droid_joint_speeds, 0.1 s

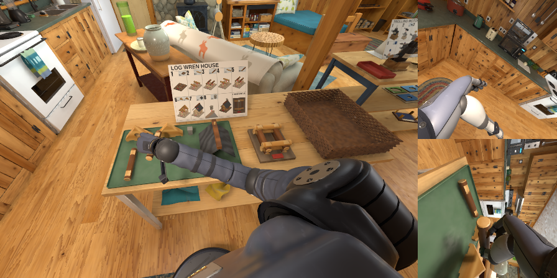R joints 25 19 -39 109 -3 -65 -22, 611 -123 104, 62 -40 -67, 59 81 7, 10, tips 15 28 124, 15 64 125, 7 44 67, -9 40 58, -21 40 53. L joints -37 100 77 129 63 -104 160, 485 384 507, 89 -7 -45, 6 -96 28, 96, tips 15 12 123, 21 -106 124, 4 -106 125, -13 -107 122, -28 -104 102. Torso joints 710. Base. Head -36 48. Camera 134 -76 622, 53 -37 -76, -58 -81 -1

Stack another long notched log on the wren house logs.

[0.03, 0.44, 0.38, 0.40, 0.57, -0.43, 0.00, 1.00, 0.000, 0.000, 0.000, 0.000, 0.000, 0.000, 0.000, 0.000, 0.000, 0.000, 0.000, 0.000, 0.000, 0.000, 0.000, 0.00, 0.01, 0.00, 0.00, 0.00, 0.00, 0.01, 0.00, 0.000, 0.000, 0.000, 0.000, 0.000, 0.000, 0.000, 0.000, 0.000, 0.000, 0.000, 0.000, 0.000, 0.000, 0.000, 0.000, 0.000, 0.000, 0.00, 0.00, 0.00]
